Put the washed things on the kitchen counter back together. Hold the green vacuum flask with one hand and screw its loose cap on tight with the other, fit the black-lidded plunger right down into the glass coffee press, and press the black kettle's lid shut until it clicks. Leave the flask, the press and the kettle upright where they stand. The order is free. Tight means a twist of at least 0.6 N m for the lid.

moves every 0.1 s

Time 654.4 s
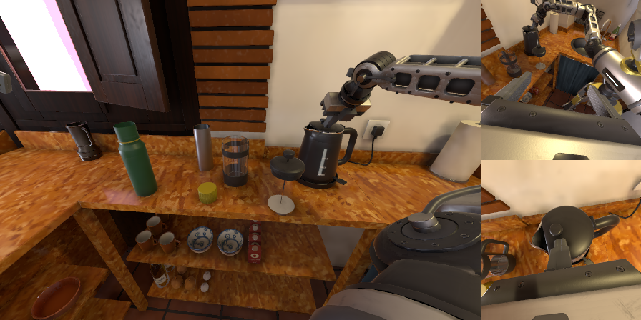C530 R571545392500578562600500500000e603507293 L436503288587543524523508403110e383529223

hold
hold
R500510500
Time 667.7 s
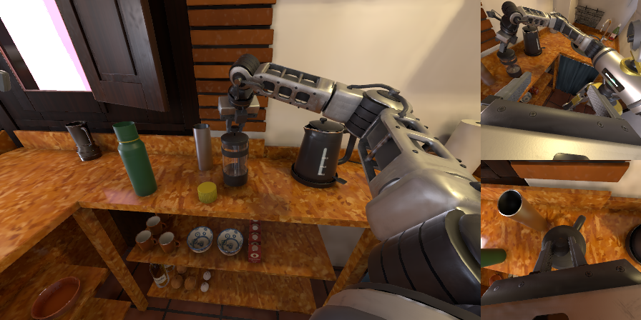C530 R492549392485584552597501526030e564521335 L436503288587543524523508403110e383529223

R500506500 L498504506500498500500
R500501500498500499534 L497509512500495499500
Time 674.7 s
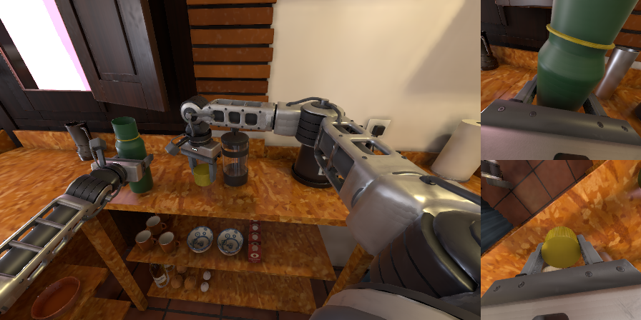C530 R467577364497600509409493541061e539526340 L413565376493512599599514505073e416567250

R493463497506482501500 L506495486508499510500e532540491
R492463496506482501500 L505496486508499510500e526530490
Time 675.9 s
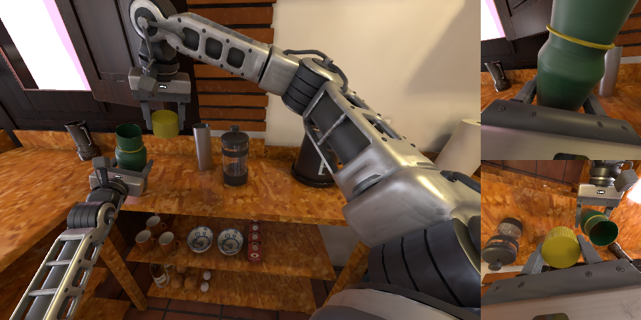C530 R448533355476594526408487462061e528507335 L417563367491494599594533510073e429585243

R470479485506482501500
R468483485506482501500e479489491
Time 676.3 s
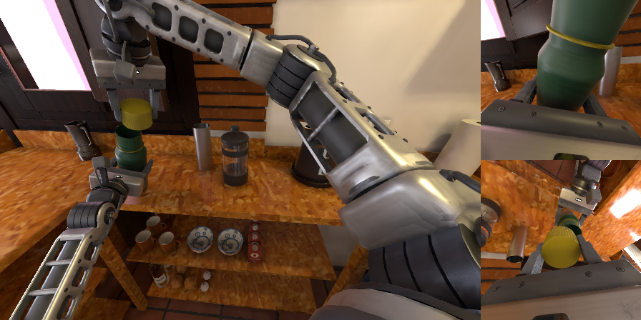C530 R436526350468591527421490440061e520503332 L417563367491494599594533510073e429585243

R485506498502493501500
R492506500501497500500
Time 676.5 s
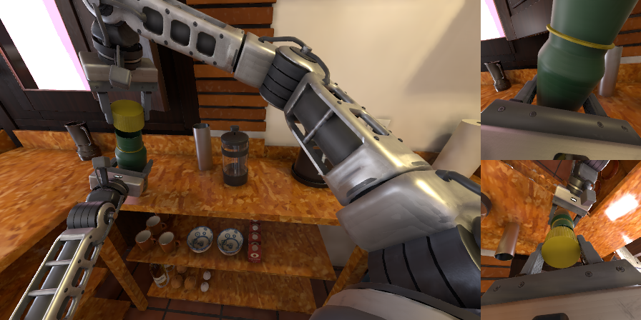C530 R432527349466590527425491435061e518504331 L417563367491494599594533510073e429585243

R497504500
hold
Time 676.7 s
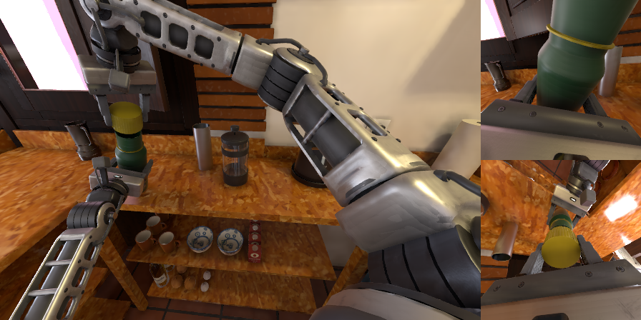C530 R431528349466590527425492434061e517504331 L417563367491494599594533510073e429585243

R501501500
hold
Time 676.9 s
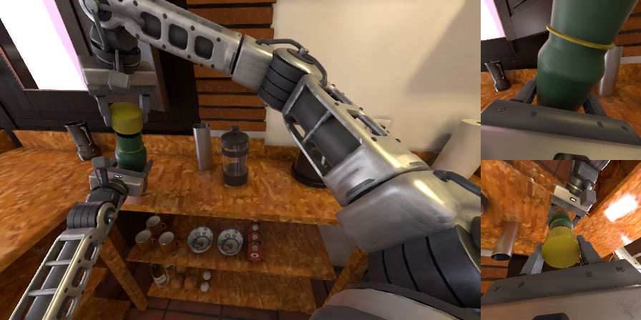C530 R431528349466590527425492434061e517505331 L417563367491494599594533510073e429585243

hold
hold
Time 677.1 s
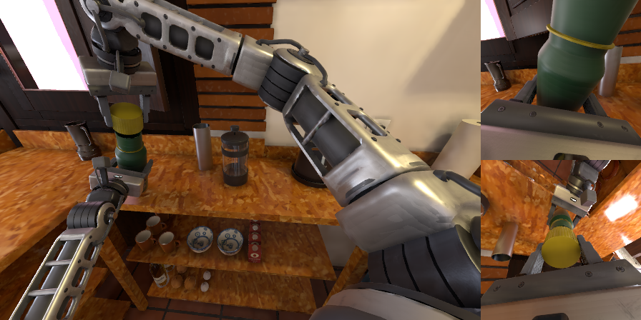C530 R431528349466590527425492434061e517505331 L417563367491494599594533510073e429584243

R501503499503500504500
R502507498507500509500
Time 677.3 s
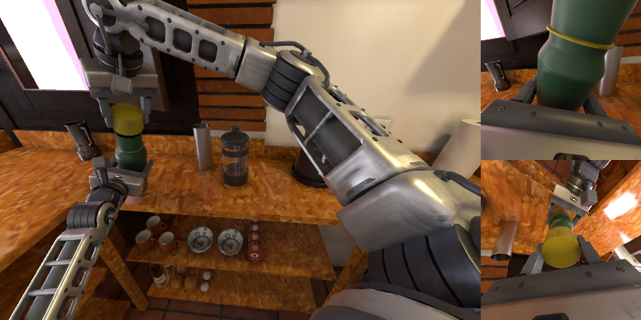C530 R431529349462588530426491434061e519505332 L417563367491494599594533510073e429585243

R502509499508500511500
R500508500508500511500
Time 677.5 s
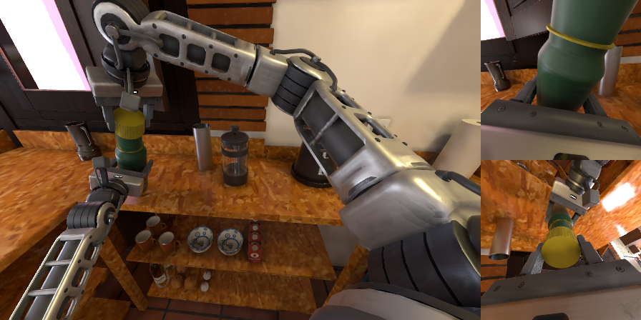C530 R431531349455582535426489433061e524507334 L417563367491494599594533510073e429584243

R498505500
R498502500501499502500
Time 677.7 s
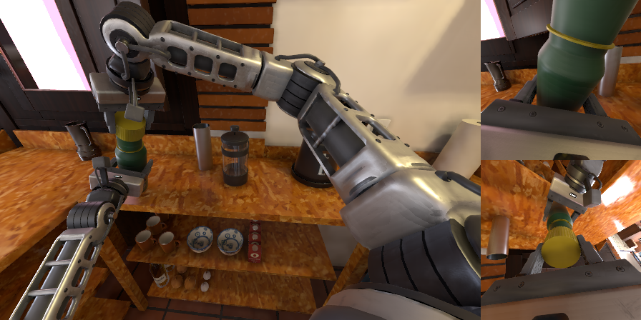C530 R431532349452579538427488433061e526509335 L417563367491494599594533510073e429584243

R496499502
R495499504
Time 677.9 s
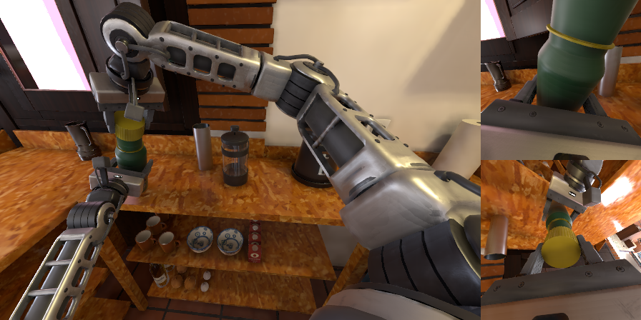C530 R430532350452579537427488432061e526509335 L417563367491494599594533510073e429585243

R496499503496500495500
R498500502493501490500
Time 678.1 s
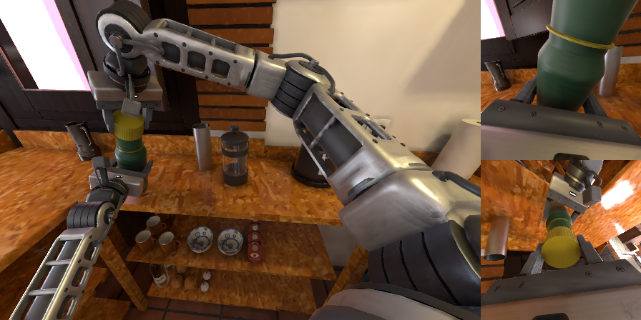C530 R429532350456583534427489433061e524509334 L417563367491494599594533510073e429584243

R498502500492500489500
R499504499493500491500
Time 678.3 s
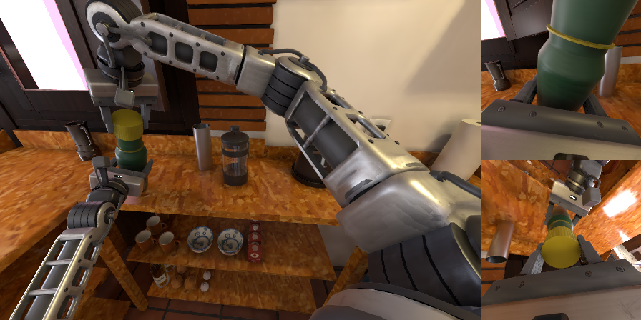C530 R429533351463588529426491434061e519507333 L417563367491494599594533510073e429584243

R500503500496500495500
hold
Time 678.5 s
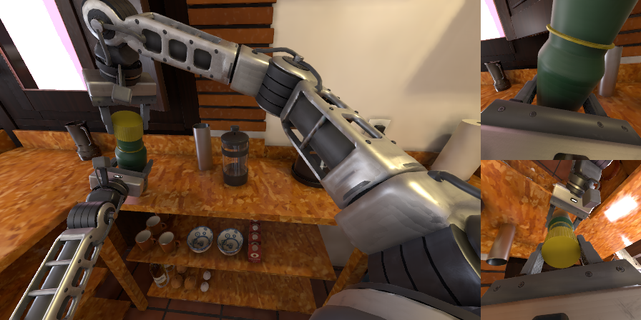C530 R429533351466590527425491434061e516507332 L417563367491494599594533510073e429585243

R501499500
R501499499500500500500
R500500500
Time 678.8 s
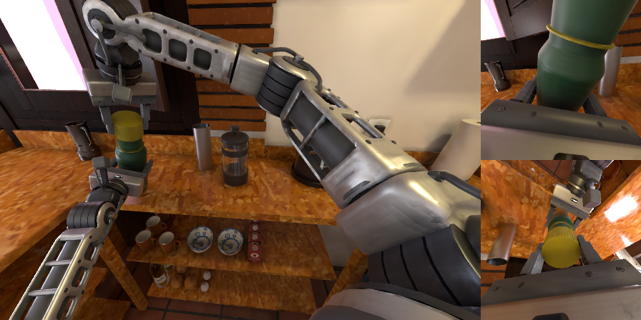C530 R429533350466590527426491434061e516507332 L417563367491494599594533510073e429585243

R498505501
R496511503
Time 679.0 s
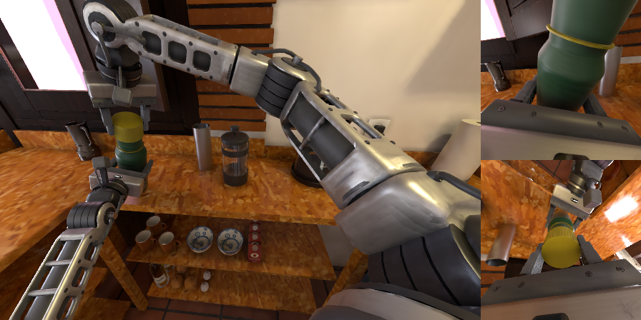C530 R429535351466590527426491434061e516507332 L417563367491494599594533510073e429585243

R494515505
R494516505
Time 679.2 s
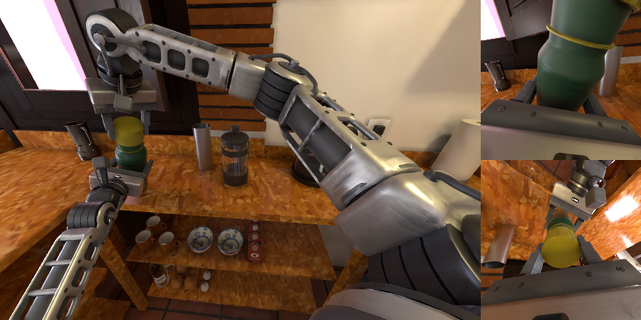C530 R427538352466590527425491434061e515509332 L417563367491494599594533510073e429585243

R495513503
R497508502499503501500
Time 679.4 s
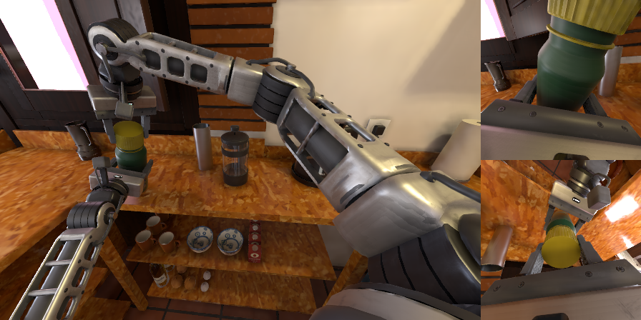C530 R426540353466590527426491434061e515510333 L417563367491494599594533510073e429585243

R499504501492520506500
R499502501486538511500
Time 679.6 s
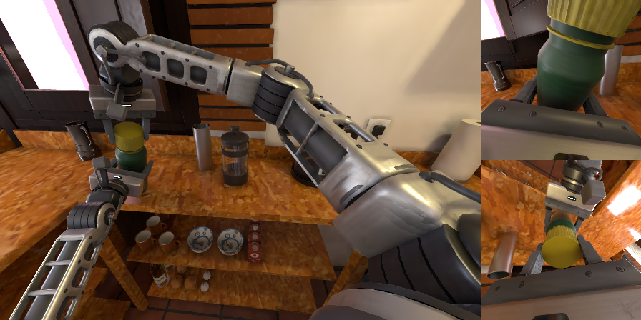C530 R426541353466590526415482450061e514511333 L417563367491494599594533510073e429584243

R500501500483547514500
R500501500482549514500
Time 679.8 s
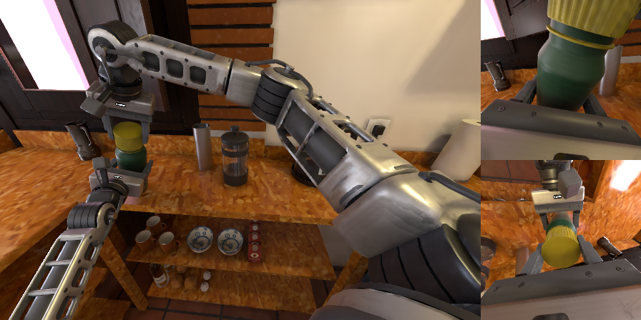C530 R426541353466590527406469485061e514511333 L417563367492494599594533510073e429584243

R500502501482549515500
R500502501481549515500
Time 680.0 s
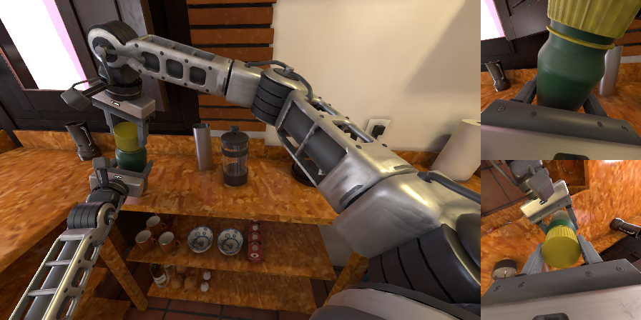C530 R426541353466590527412459523061e514511333 L417563367491494599594533510073e429584243

R501502501481549514500
R501501500482549514500
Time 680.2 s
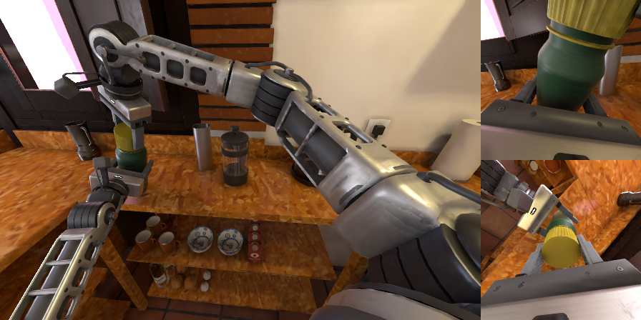C530 R426541353466590526431457558061e514512333 L417563367491494599594533510073e429584243

R501502500482549514500e501498500 L500497499
R501502500481549514500
